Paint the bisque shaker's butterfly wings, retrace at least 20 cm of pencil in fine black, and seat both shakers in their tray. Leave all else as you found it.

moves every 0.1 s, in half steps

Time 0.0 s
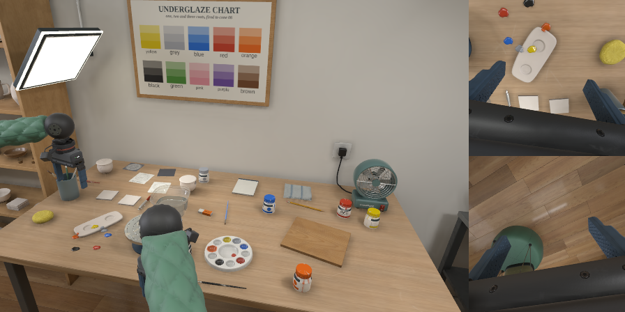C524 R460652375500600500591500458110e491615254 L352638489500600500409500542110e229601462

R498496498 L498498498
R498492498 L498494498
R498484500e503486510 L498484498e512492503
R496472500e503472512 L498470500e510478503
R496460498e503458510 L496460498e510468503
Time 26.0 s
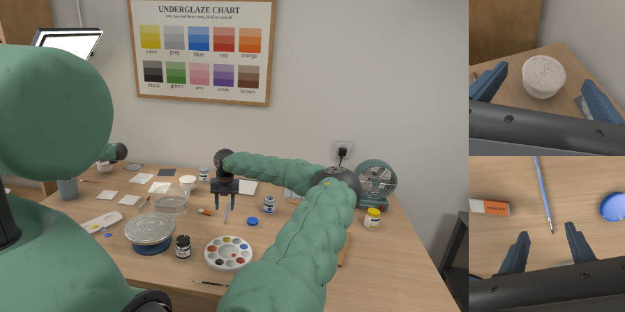C524 R489676509500600500600500495050e559592405 L332664605443542571578499562104e312592459

L473502521519526517500
L496496504508510506500
L504494498
hold
R500496498500500500476
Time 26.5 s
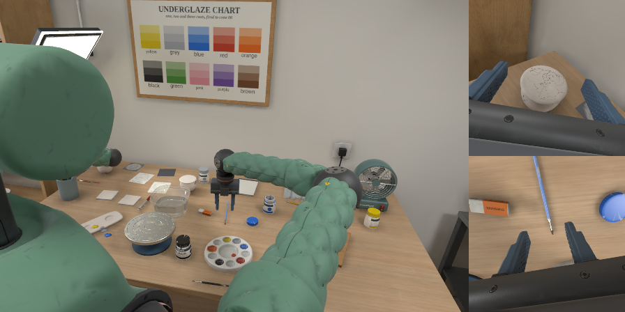C524 R489676509500600500600500495050e559592405 L329665607447534578583500556104e310593457

R500500504 L500502498
R503508510 L498508502
R507522516 L496522508
R509536520 L495536512
R505546514 L493542514
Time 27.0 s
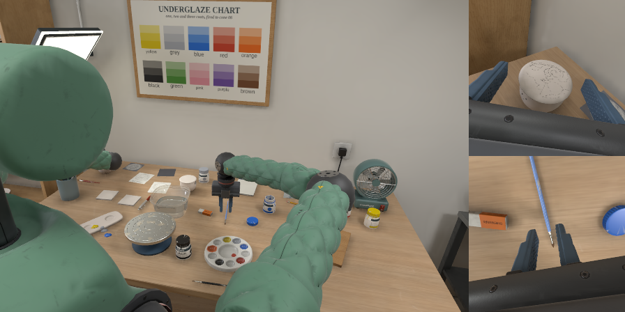C524 R491682513500600499600500495026e556595407 L328672610447534578583500556104e313596459

R502546506 L491540512
R500534500 L492530508
R500518496 L494520506
R502504496 L496510504
L496506502
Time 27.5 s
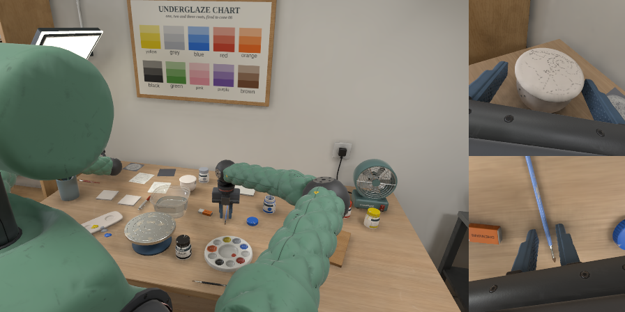C524 R491689514500600500600500495026e554600408 L326679613447534578583500556104e318601461

L498502500
R500498498
hold
R502496498500500500474 L502494496500500500460
L502494496500500500460
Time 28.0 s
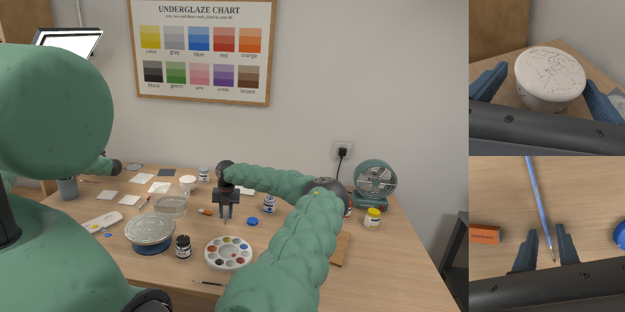C524 R491690514500600500600500495025e554600408 L326680613447534578583500556104e319602461

L502494496500500500460
hold
hold
hold
hold
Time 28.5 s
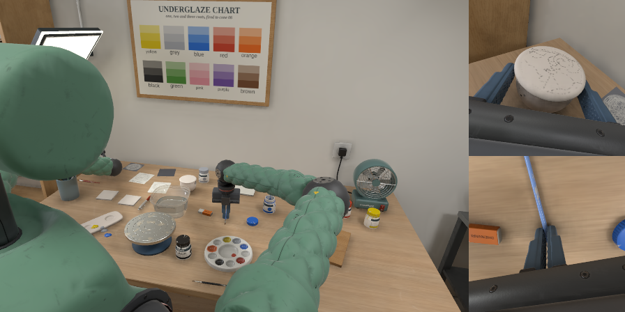C524 R491689514500600500600500495004e554600408 L326680613447535578583500556078e318602461

L500494498500500500460
L500494498500500500490
L500494496500500500490
L502494496500500500490
hold
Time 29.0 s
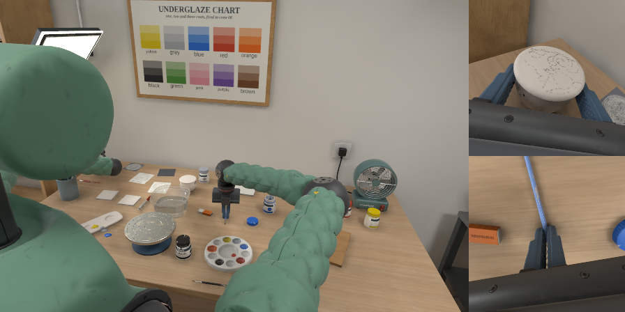C524 R491689514500600500600500495004e554600408 L326680613448535578583500556077e318602461

hold
hold
hold
hold
hold
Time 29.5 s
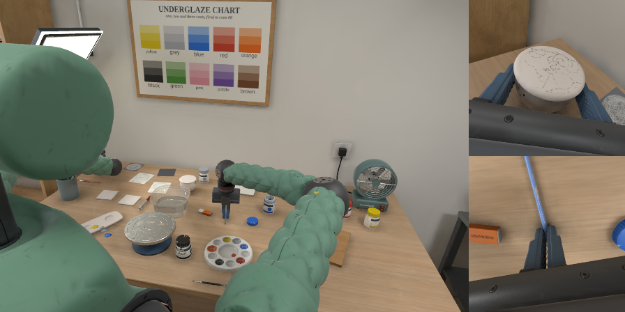C524 R491689514500600500600500495004e554600408 L326680613447535578583500556077e319602461

hold
R502496496 L502494496
hold
L502494496
hold
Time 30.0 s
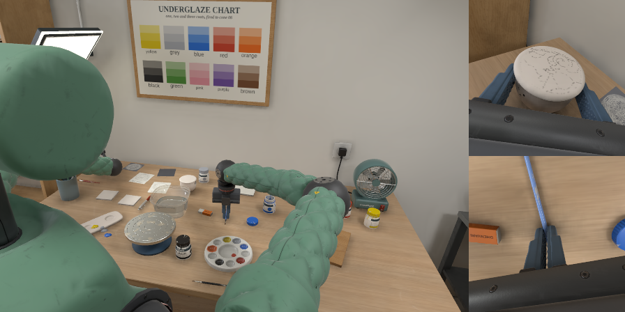C524 R491689513500600500600500495004e554600407 L326680613448535578583500556077e318602461

hold
R502494498 L502490496
R502486496 L504482496
R502466496 L515464489502504502500
R502446498500504500500 L531446482502506502500e502484502
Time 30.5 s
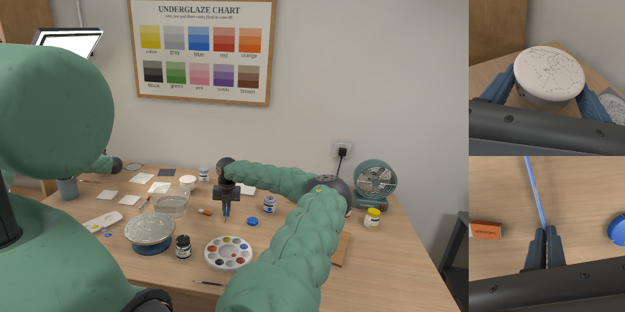C524 R491685514500600500600500494004e555598407 L329676612449534579584500554077e317600461

R506428498498520506500 L559432471500510500500e494472498
R510418499497540510500 L586430462500514500500e494472498
R520414503495562516500 L600438453500516500500e496480500
R524420503491578520500 L608448453500518500500e502484502
R526430505487586523500 L614460450500520500500e506490504
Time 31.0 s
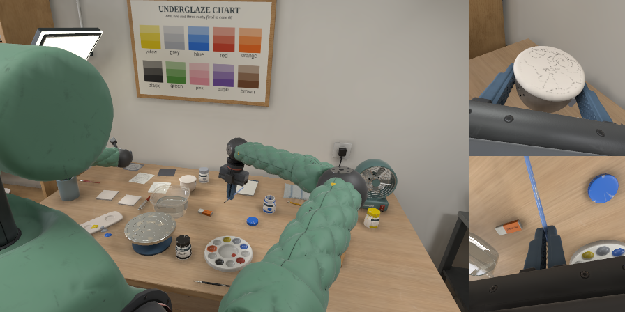C524 R495664514486599498583510445004e561591404 L354660601460534585591500542077e309591457

R526442507485588521500 L616470448500520500500e514492509
R524458505481588521500 L619484446500520500500e525500517
R524466505479584523500 L622492448500520500500e531504518
R526474505477584523500 L622494448500520500500e535504522
R524478507473586521500 L623496444500520500500e541504524
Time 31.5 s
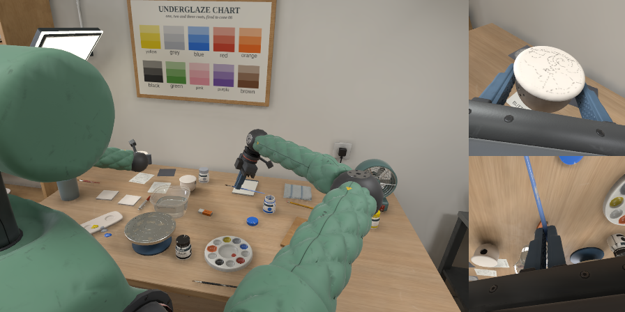C524 R502655517464593499515504401004e568591399 L386657587477534591597500525077e311588458

R526484505471584521500 L621498444500520500500e539508522
R526482507469582524500 L623496444500520500500e545506526
R526484505465578524500 L617498446500520500500e551508527
R524482507461578524500 L619496446502520500500e553508527
R524482507461576524500 L617496444502520500500e555508527
